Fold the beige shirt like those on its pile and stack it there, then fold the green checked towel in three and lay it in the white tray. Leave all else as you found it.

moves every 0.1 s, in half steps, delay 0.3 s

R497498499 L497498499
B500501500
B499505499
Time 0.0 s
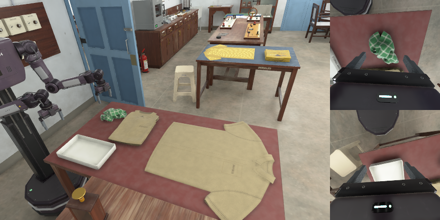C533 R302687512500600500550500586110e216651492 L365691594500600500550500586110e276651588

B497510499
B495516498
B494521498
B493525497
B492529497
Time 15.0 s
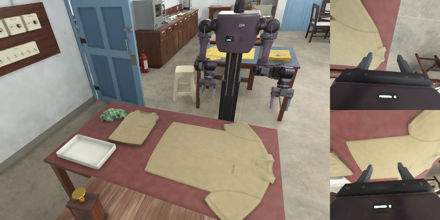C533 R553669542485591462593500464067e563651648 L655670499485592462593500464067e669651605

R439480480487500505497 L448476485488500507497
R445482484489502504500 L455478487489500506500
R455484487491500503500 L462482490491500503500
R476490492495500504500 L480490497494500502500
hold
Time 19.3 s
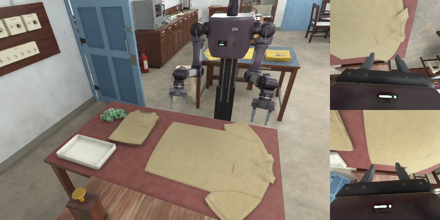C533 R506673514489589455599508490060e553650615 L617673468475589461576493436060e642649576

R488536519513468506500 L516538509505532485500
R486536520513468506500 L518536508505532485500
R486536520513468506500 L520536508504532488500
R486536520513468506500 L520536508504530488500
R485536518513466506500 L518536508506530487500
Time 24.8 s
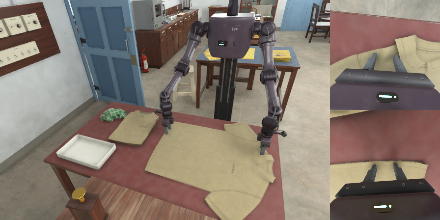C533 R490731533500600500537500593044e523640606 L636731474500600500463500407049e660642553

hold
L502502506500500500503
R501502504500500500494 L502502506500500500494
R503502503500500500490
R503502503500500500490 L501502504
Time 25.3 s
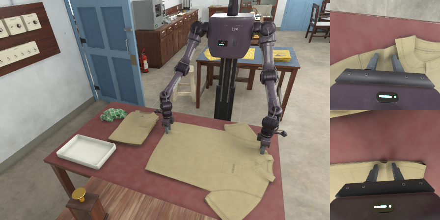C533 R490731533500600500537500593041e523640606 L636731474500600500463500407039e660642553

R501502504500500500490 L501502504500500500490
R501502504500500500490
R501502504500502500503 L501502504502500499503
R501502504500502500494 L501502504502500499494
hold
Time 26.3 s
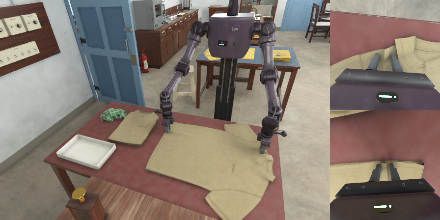C533 R490731533500600500538500593026e523640606 L636731474500600500463500407034e660642553

hold
hold
hold
hold
hold
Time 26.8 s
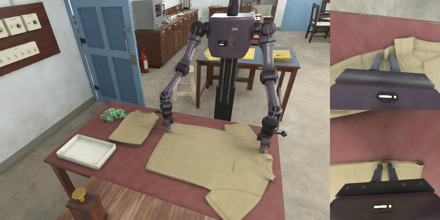C533 R490731533500600500538500593019e523640606 L636731474499600500463499407025e660642553

R501502504500500500492 L501502504502500499490
L501502504502500499490
L501502504500500500503
hold
R501502504500500500504
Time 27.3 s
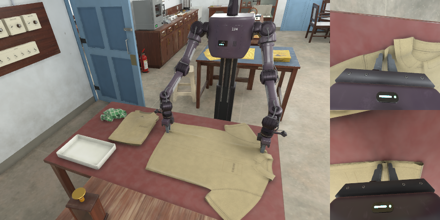C533 R490731533500600500538500593019e523640606 L636731474500600500463500407011e660642553

hold
R501502504500500500495 L501502504499500498493
L501502504499500498493
L501502504500500500493
hold
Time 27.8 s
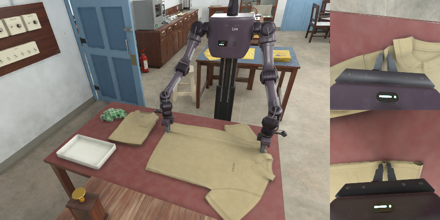C533 R490731533499600500537501593012e523640606 L636731474500600499463499407013e660642553

L502502506502500499503
hold
hold
R501502504502500499495 L502502506500500500495
hold
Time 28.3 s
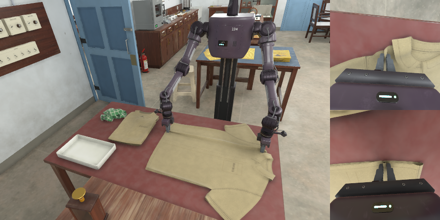C533 R490731533499600500537501593010e523640606 L636731474500600500463500407007e660642553

hold
hold
hold
hold
hold
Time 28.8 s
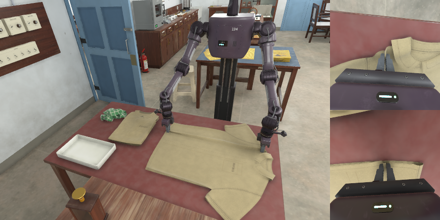C533 R490731533500600500537500593008e523640606 L636731474500600499463499407003e660642553

hold
hold
hold
R503502503500500500515
R503500503500500500507
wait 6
R501500504500500500509
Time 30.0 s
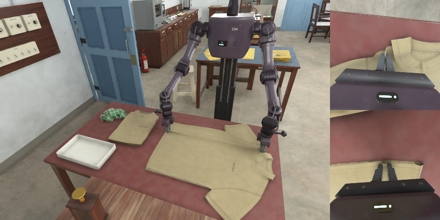C533 R490731533500600500537500593016e523640606 L636731474500600499463499407003e660642553

hold
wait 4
R503500503500500500509
hold
hold
hold
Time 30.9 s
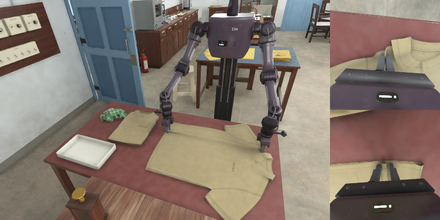C533 R490731533500600500537500593031e523640606 L636731474500600499463499407003e660642553

R502500506500500500509
hold
hold
hold
R501500504500502500509
hold
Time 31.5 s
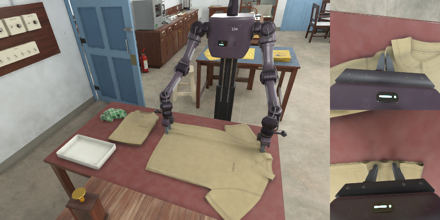C533 R490731533499600500537500593042e523640606 L636731474500600499463499407003e660642553

R503500503
hold
R503500503500500500509
hold
hold
hold
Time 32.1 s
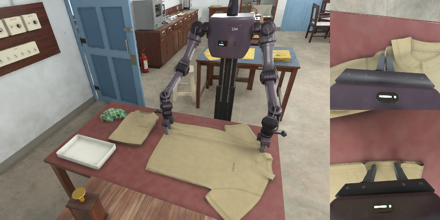C533 R490731533499600500538500593057e523640606 L636731474500600499463499407003e660642553

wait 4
R503496503499500498497
R503486503
R501476504500500500495
R501472504
R501480504502508499500
R503490501501524497500
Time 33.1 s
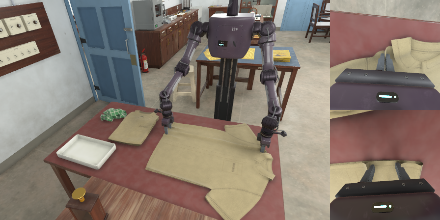C533 R490727533500600500538500593055e523641607 L636731474500600499463499407003e660642554

R500496500499534498500
R501498502500536500500
R501498504502536499500
R501498504501536497500
R501498502499538498497
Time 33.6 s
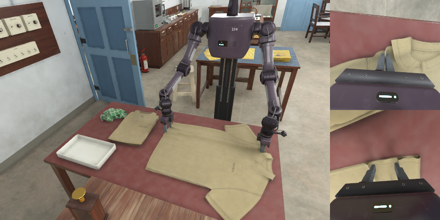C533 R490726533501600500557499582055e526642608 L636731474500600499463499407003e660642554

R501498502500538500500
R501498502502536499500
R501498502501536497496
R501498502499536498500
R501498504500536500500
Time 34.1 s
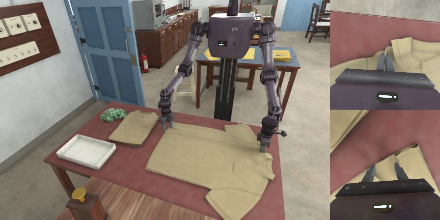C533 R489726533503600500583498556052e529643607 L636731474500600499463499407003e660642554

R501498504502536499500
R501498502501536497500
R500498500499536498497
R498498501500536500500
R501498502502536499500
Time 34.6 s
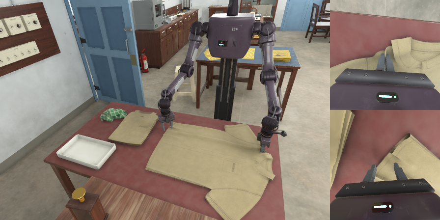C533 R489726534505600500597496524051e532644607 L636731474500600499463499407003e660642554

R501496502501536497500
R501496502499536498500
R499498503500536500500
R501500502502536499497
R500498500501536497500
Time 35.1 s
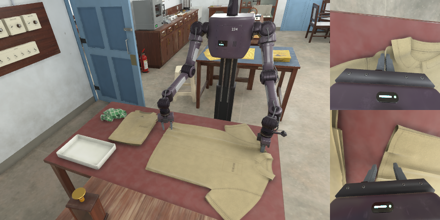C533 R489726533506600498599494489048e534644606 L636731474500600499463499407003e660642554

R501498502499528498500
R501498502500514500500
hold
hold
hold
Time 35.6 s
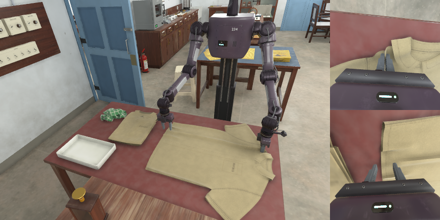C533 R489726533507600498592493462045e536645605 L636731474500600499463499407003e660642554

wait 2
R501504502
R503512501
R503516503
R501516504
R501516502
R503514501
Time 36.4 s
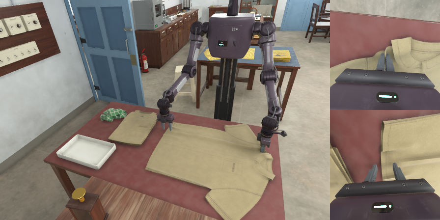C533 R489728533507600498592493462045e536644605 L636731474500600499463499407003e660642554

hold
hold
hold
R503502501500500500494
hold
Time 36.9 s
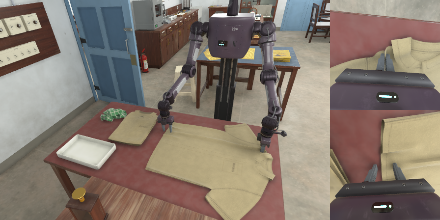C533 R489731533506600498592493462045e535643604 L636731474500600499463499407003e660642553

hold
hold
hold
hold
R505502502499500498495
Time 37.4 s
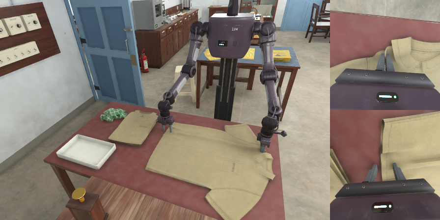C533 R488731533506600498592494462039e535643604 L636731474500600499463499407003e660642553

R506502500
R508502499499500498494
R512502498
R513502500499498498490
R513502500499498498490
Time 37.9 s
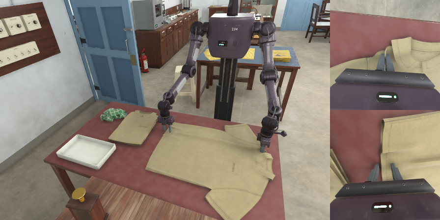C533 R489731533506600498592494462029e535643604 L636731474500600499463499407003e660642553

R511502500500500500495
R511502500
R509502501500500500494
R511502500
R509502501500500500497
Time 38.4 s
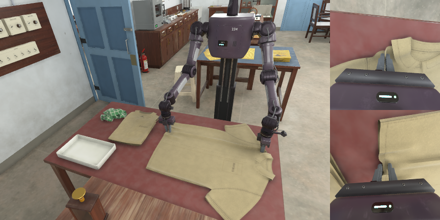C533 R491731532506600497593493463011e536644604 L636731474500600499463499407003e660642553

R509502501
R509504501
R511504500
hold
hold
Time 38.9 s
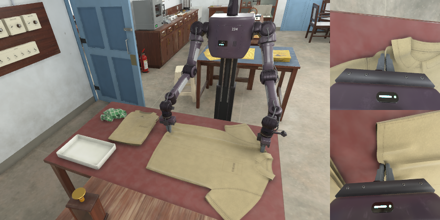C533 R492731532506600497592494462005e536644604 L636731474500600499463499407003e660642553

R508504504
hold
hold
R505504502499500498495
hold
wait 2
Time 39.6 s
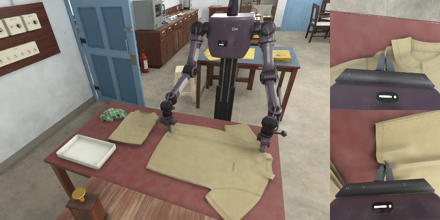C533 R493731531506600497592493462005e537644604 L636731474500600499463499407003e660642553

hold
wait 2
R506490504498500501500 L502488506500500500500
R505474502496500501500 L502474506496500501500
R503460501492500503500 L501460504492500503500
R501452504491500503500 L501452504491500505500
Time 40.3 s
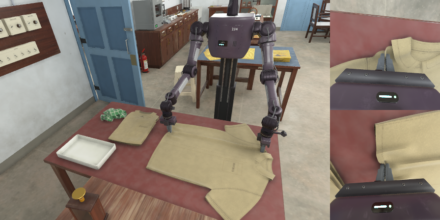C533 R493731531506600497592493463002e538645605 L636731474500600499463499407003e661643554

R502448506491500503500 L501448504491500505500
R501444504491500503500 L499444503491500503500
R500442500491500503500 L498444501491500503500
R500444500491500503500 L500444500491500503500e490510525
R501448502491500503500 L503446501491500503500
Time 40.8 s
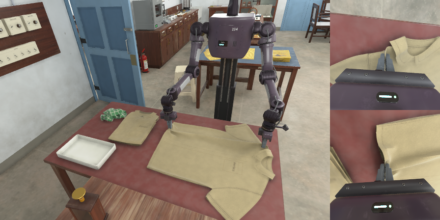C533 R494719532503599489593493463002e544649611 L636719474496600492463491408003e663647563

R499450503491500505500 L501452504491500503500
R501458502493500505500 L501458502492500503500
R501468502494500502500 L501466502494500502500
R499482503496500501500 L500480500
hold
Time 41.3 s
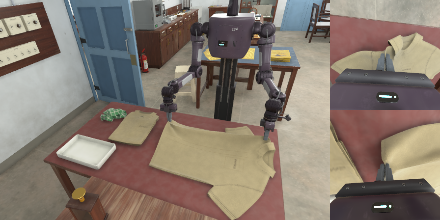C533 R493704531499598480593494464002e549650615 L636705474493598483463482409003e660649570

R501498502
L501498502498500501500
hold
L501498504
hold
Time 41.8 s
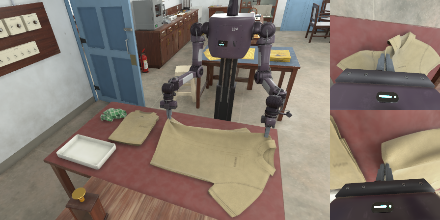C533 R493701531498598478593494464002e550650615 L636701474492598481463480409003e659650570

hold
hold
hold
hold
hold
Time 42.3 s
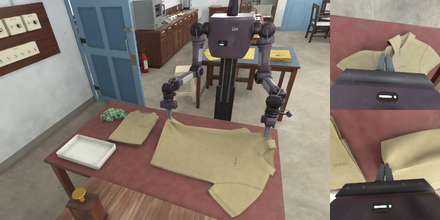C533 R494701532498598478593494464002e550650615 L636701474492598481463479409003e659650571

hold
hold
hold
Le509494484
Le519492476
Le521490471
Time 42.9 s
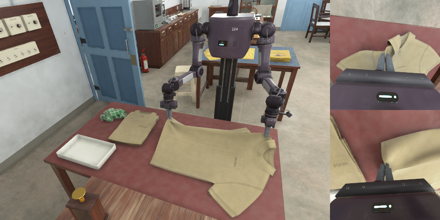C533 R493701531498598478593494464002e550650615 L636701474492598481463479409003e659650571

Le523488470
L501498502e527486469
Le530484465
Le532480465
Le536478465
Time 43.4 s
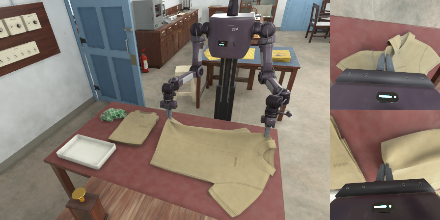C533 R494701531498598478593494464002e550650615 L636701474492598480463479409003e666647565

Le538474465
L501498502e538472465
Le538468465
Le538466465
Le536464463
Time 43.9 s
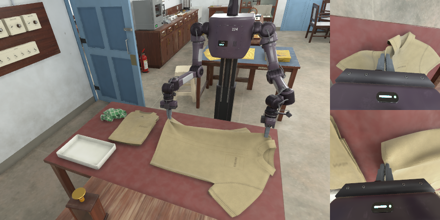C533 R494701531498598478593494464002e550650615 L636701474493598480464479409003e677641556

Le526470471
hold
Re484498497
hold
Re477498496
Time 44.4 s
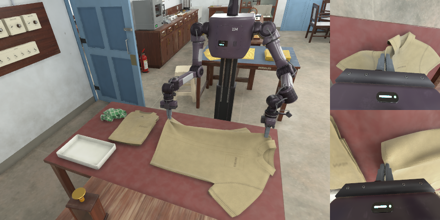C533 R494701531498598478593494464002e550650615 L636701474492598481464479409003e685634550

Re471496496
Re471494496
Re470494494
Re466494494
Re462492495
